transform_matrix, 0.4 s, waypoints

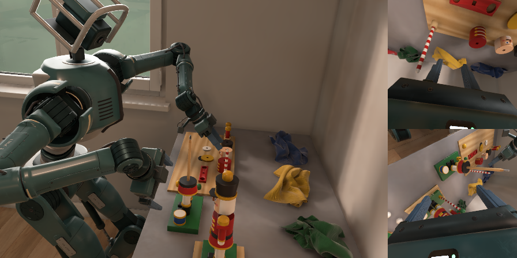R 356 -284 978, 26 63 -73, 10 73 67, 110. L 491 148 900, 64 0 -76, 0 100 0, 46. Base. Camera 500 -1062 1501, -8 91 -41, 99 11 5
right matrix: -0.960 0.097 0.263 0.356 0.247 0.733 0.634 -0.284 -0.131 0.674 -0.727 0.978; gripper: 0.110
left matrix: -0.765 0.005 0.645 0.491 0.003 1.000 -0.004 0.148 -0.645 -0.001 -0.765 0.900; gripper: 0.046
base: 0.000 0.000 0.000

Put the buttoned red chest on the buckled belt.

right matrix: -0.960 0.097 0.263 0.356 0.247 0.733 0.634 -0.284 -0.131 0.674 -0.727 0.979
left matrix: -0.765 0.004 0.644 0.494 0.002 1.000 -0.004 0.157 -0.644 -0.002 -0.765 0.888; gripper: 0.073
